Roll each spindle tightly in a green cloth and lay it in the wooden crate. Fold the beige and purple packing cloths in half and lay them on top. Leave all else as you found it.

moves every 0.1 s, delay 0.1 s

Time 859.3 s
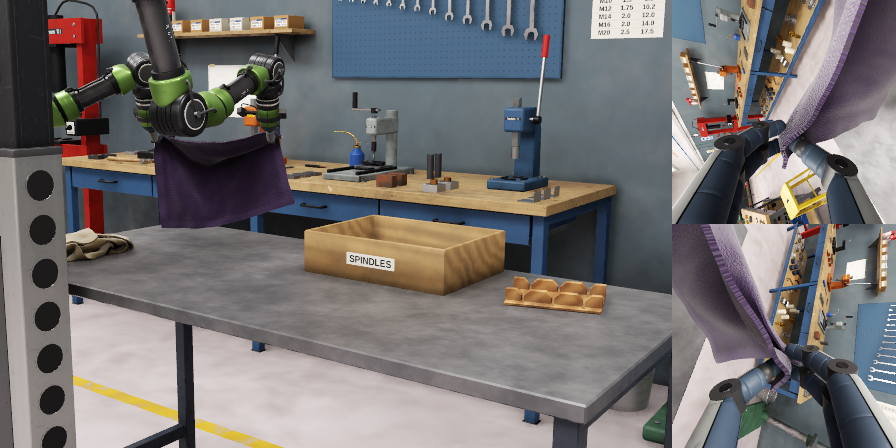C510 R458538836503550587501413550000t500494645i512510647m488506647e413520726 L380538838502550587499587450000t500507646i512493647m488493647e303523767

hold
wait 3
R499504498 L499503498
R499509496499500500500 L498506496499500500500
R500516494498499500500 L498512492498500500500
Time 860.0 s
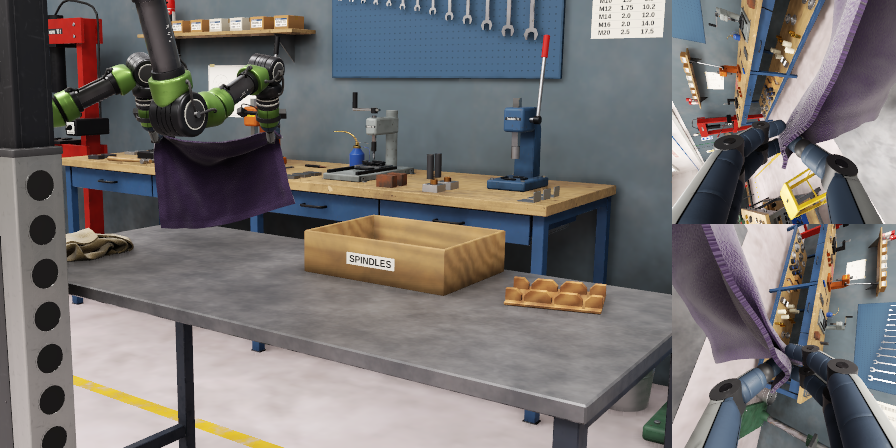C510 R458538836503550587501413550000t500494645i512510647m488506647e413520726 L380538838502550587499587450000t500507646i512493647m488493647e303523767

R500520492497499500500 L497515489497499500500
R500526491497499500500 L497519487497499500500
R500530489497499500500 L497522486497499500500
R501531489496499500500 L498524485496499500500
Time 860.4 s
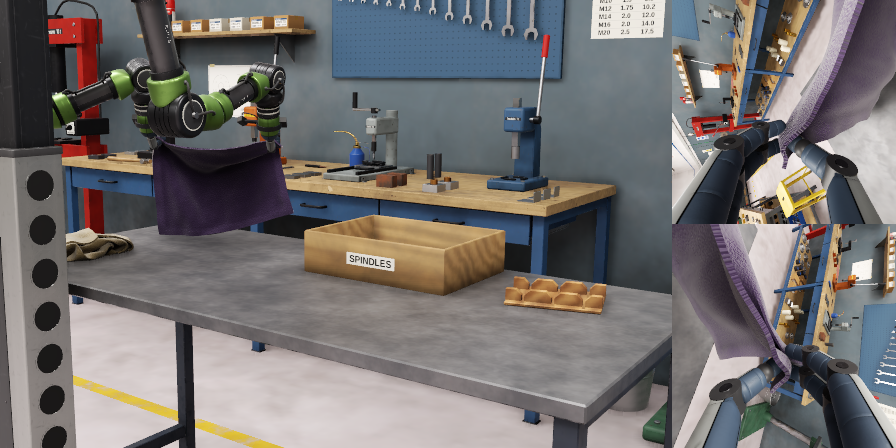C510 R458545834502552585501415552000t500494645i512510647m488506647e412520725 L379543835501553585499585447000t500507646i512493647m488493647e301523767

R501532487496498500500 L498524484496499500500
R501530486496498500500 L498524483496498500500
R500530485496498500500 L498524482496498500500
R500528483 L498524480
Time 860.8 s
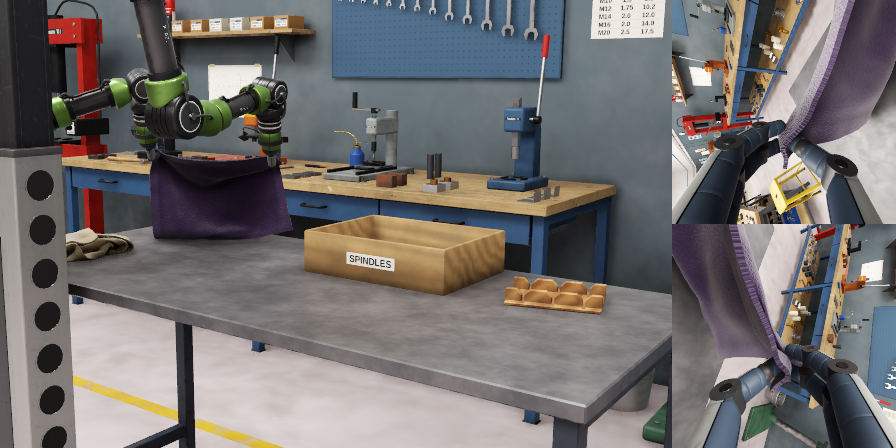C510 R459556830500556583500417556000t500494645i512510647m488505647e411521722 L378551830500556583500583444000t500507646i512494647m488493647e298522766

R501527482497499500500 L498525478497499500500
R501525480497499500500 L499525476497499500500
R501524479 L500524475497499500500
R501523478497499499500 L501524475497499500500
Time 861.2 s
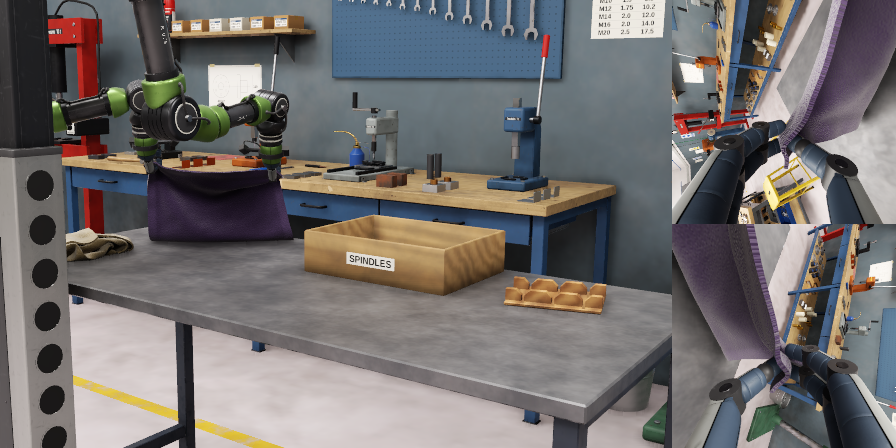C510 R459565824499559581499419559000t500494645i512510647m488505647e410521719 L378560823499559581501581441000t500507646i512494647m488493647e296522766

R501523477 L501524475
R502522478497499499500 L500524475497499500500
R501523477497499500500 L501524474
R501523478497499500500 L500524474497499499500
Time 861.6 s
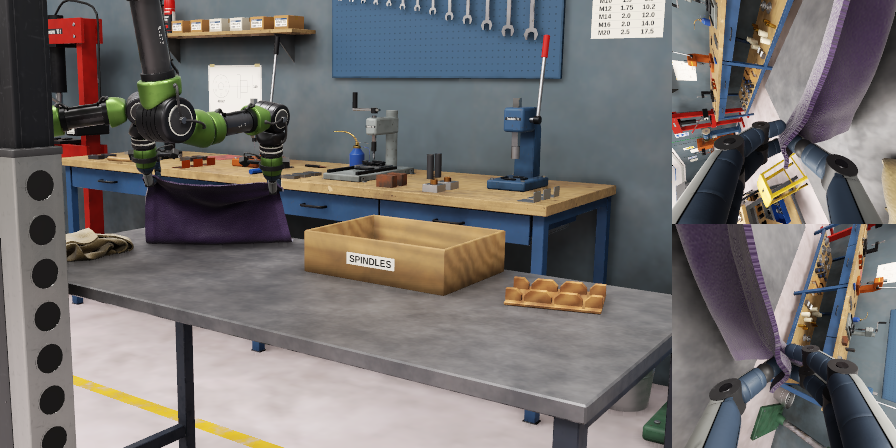C510 R460572818498560580498420560000t500494645i512510647m488505647e408522715 L379567816498560580501580440000t500507646i512494647m488493647e295522768

R501523477 L501524474497500499500
R501523477497499500500 L500524475497499500500
R500522477 L501524475497499500500
R501521477497499500500 L501523475497499500500
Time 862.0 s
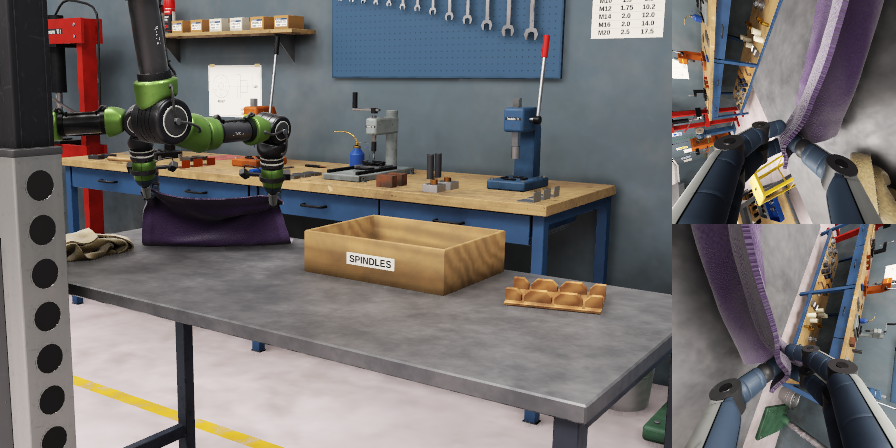C510 R461580810497563578498422563000t500494645i512510647m488505647e406523712 L379576807497563578502578437000t500507646i512494647m488493647e294522769

R501521477 L501524475
R501521477497500500500 L501524475497500500500
R501520477 L501524475497500500500
R501520477497500499500 L501524475
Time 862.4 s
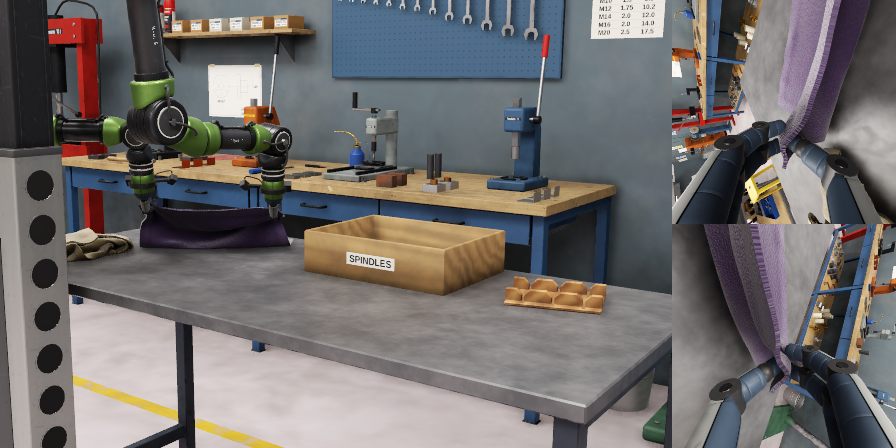C510 R461587802497565576497424565000t500494645i512510647m488505647e404523710 L380584799497565576503576435000t500507646i512494647m488493647e295522771

R501521476497499499500 L501524474497499499500
R501521476 L500524474
R500520476498499500500 L500524475497499500500
R501519476498500500500 L500523475497500500500
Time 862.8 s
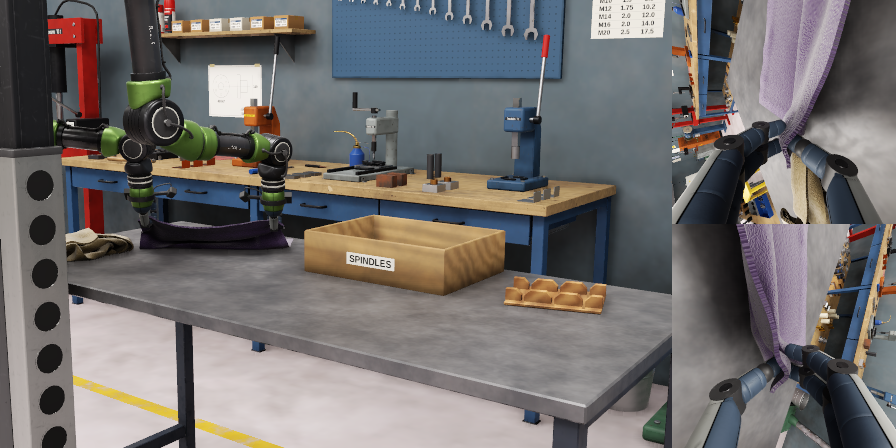C510 R462594795496567574496426567000t500494645i512510647m488505647e403523708 L380592791496567574504574433000t500507646i512494647m488493647e298522772

R501518475497500500500 L501522474497500500500
R501517474 L501521472
R501516472498499499500 L501520471498500500500
R501514470 L501517470498500500500
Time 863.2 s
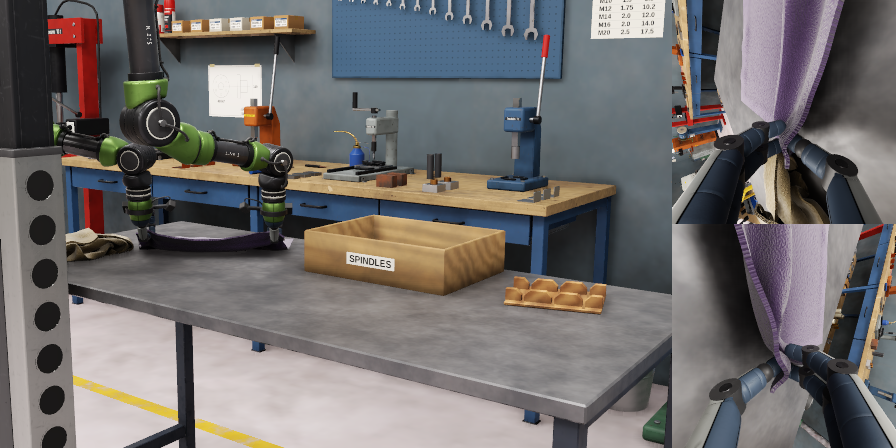C510 R462600788496569572496427569000t500494645i512509647m488505647e401523706 L381598783496569573503573431000t500507646i512494647m488493647e301523773

R501512469498500499500 L501515469
R500511470 L501513470498500499500
R500509472 L501511472
R501507477499500500500 L500509477
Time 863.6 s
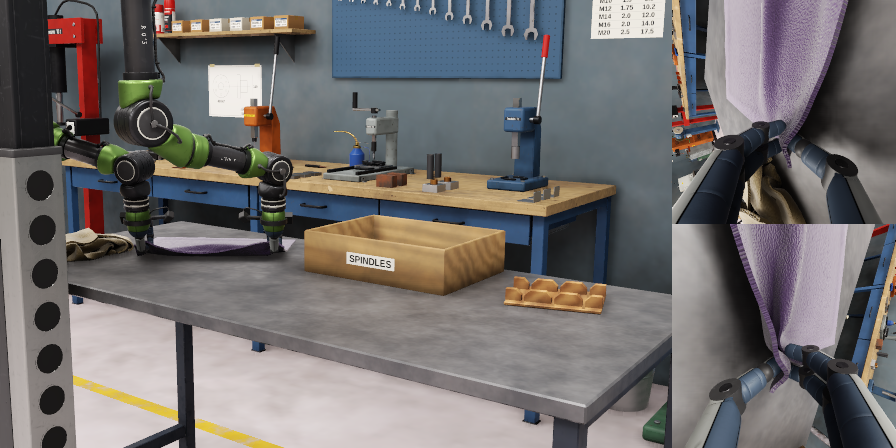C510 R463605777496570571496429570000t500494645i512509647m488505647e398523703 L382604773496570572504572430000t500507646i512494647m488493647e306523772

R500505483 L500507482
R500503490 L500504489
R499501495
hold
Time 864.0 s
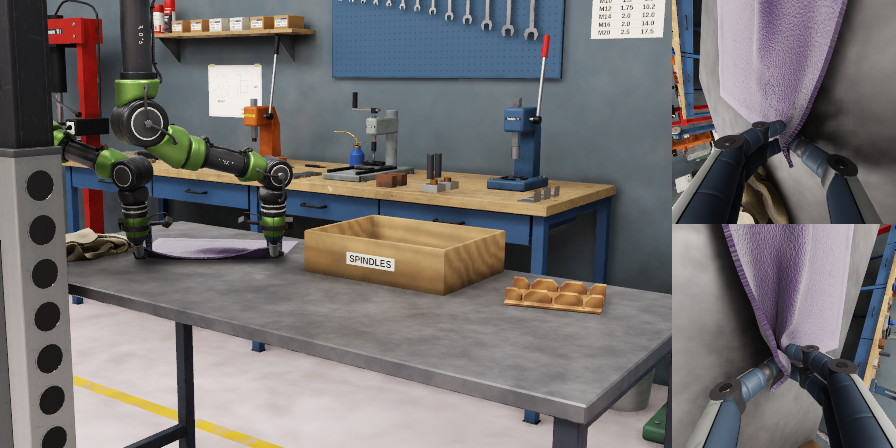C510 R463607772496570571496429570000t500494645i512509647m488505647e396523702 L382607767497570571504571430000t500507646i512494647m488493647e309523771

L499500500499500500500
hold
hold
hold
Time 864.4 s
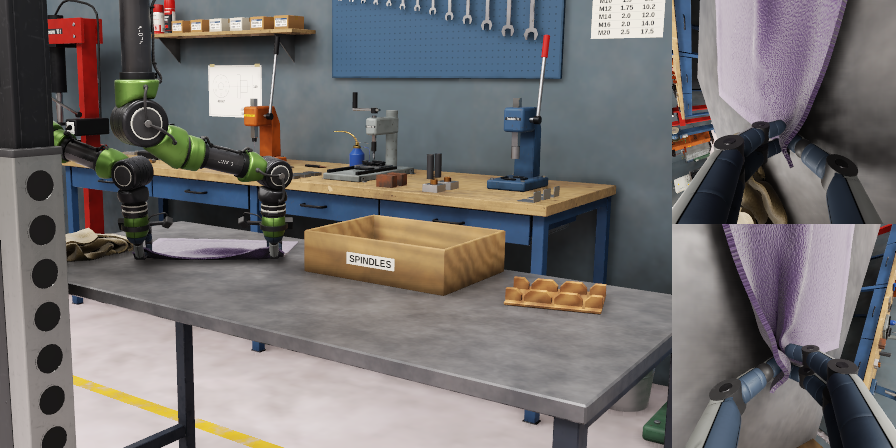C510 R463607772496571571496429570000t500494645i512509647m488505647e396523702 L382607767496571570504571429000t500507646i512494647m488493647e309523771

hold
Ri500478489m500480489 Lt500477487m500518491
Rt500517490i500485493m500488493 Lt500486492i500510494m500511494
Rt500499497i500500497m500503497 L499499499t500502497i500496498m500497498
Rt500486500i500510499m500514499 Lt500514499i500487499m500487499
Rt500483501i500512500m500516500 Lt500516500i500485500m500485500
Rt500483502i500511500m500516501 L499499500t500514501i500487501
Rt500493501i500506500m500507501 Lt500506501i500494501m500494501
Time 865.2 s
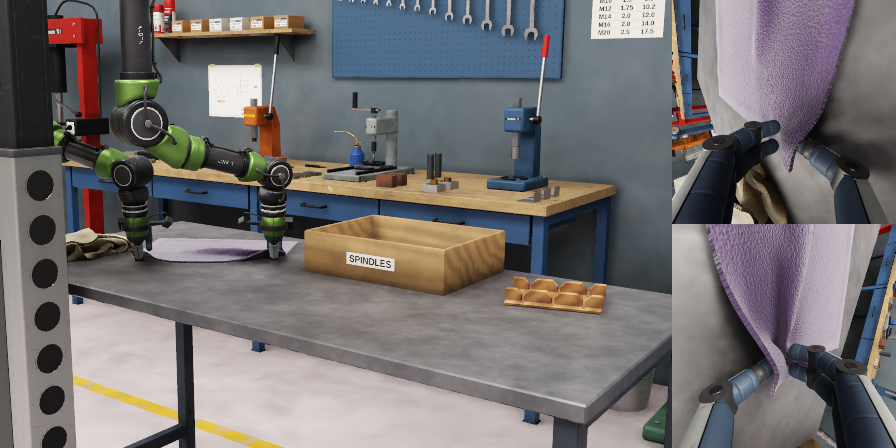C510 R463607772496571571496429570008t500488644i512514646m488512645e396523702 L382607767496571570504571429008t500513644i512487646m488488646e309523771

R499499499t500495501i500501500
Rm500499500 Lt500502501
Rm500499500
R499499499t500496501 L499499500t500503501
Rt500495501
hold
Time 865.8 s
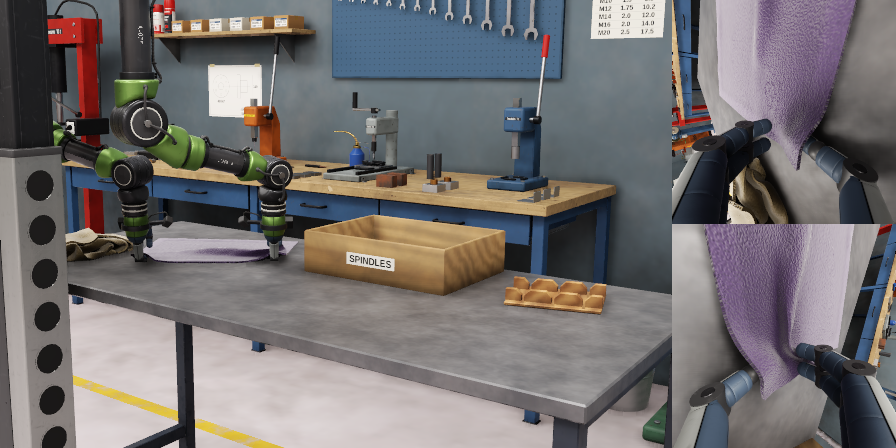C510 R463606772496571571496429570025t500479645i512521646m488521646e396523702 L382606767496571570504570429025t500521645i512478647m488478647e309523771

R499498500 L499499500
Rt500496501 L499498499
hold
R499498499t500497501
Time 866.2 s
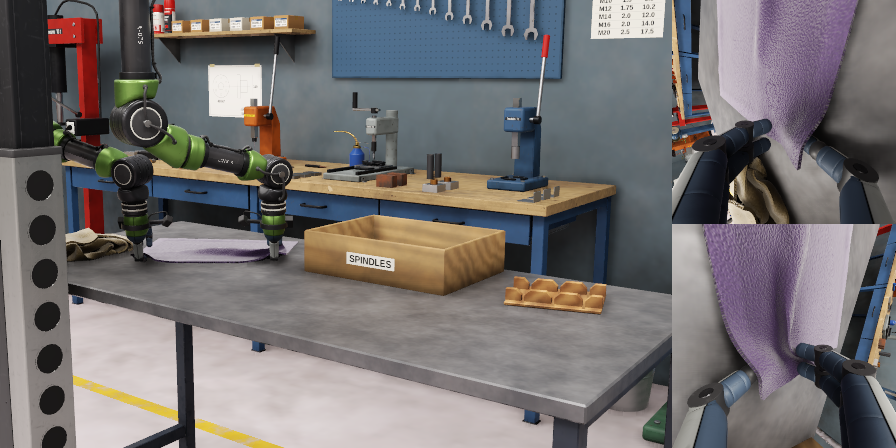C510 R463606772496571571496429570027t500477645i512521646m488521646e396523702 L382606767496571570504571429027t500523646i512478647m488478647e309523771

Rt500502500i500498500m500498500
Rt500507498i500495499m500495499 L500499500
Rt500511496i500492498m500492498
Rt500499500i500501500m500501500
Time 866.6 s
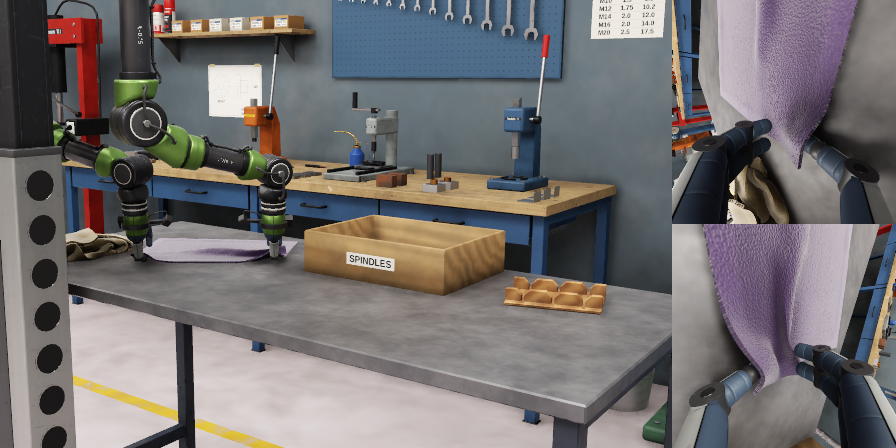C510 R463606771496571571496429571021t500480645i512519646m488519646e396523702 L382606767496571570504571429027t500523646i512478647m488478647e309523772

Lt500499500
Rt500494502
hold
hold
hold
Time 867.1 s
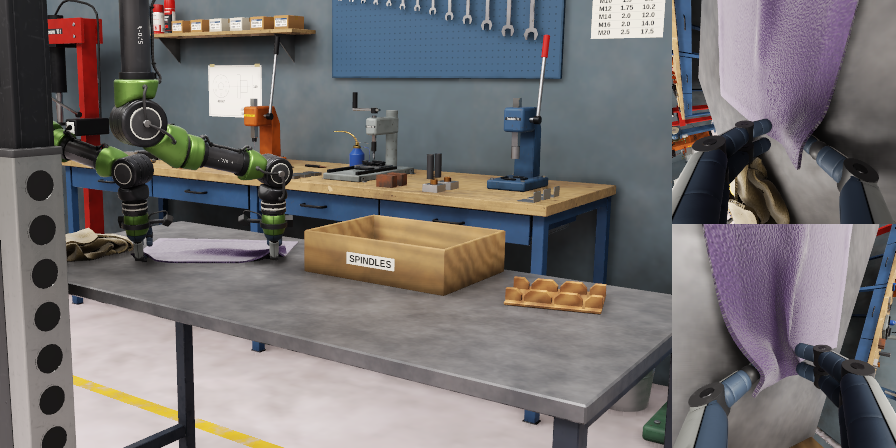C510 R463606771496571571496429570025t500478645i512520646m488520646e396523702 L382606767496571570504571429027t500523646i512478647m488478647e309523771

hold
R499499501
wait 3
R499500498t500503500i500497500m500497500 L499499494
Rt500504500i500496500m500496500 L499499488
R499501497t500504500 L500496480
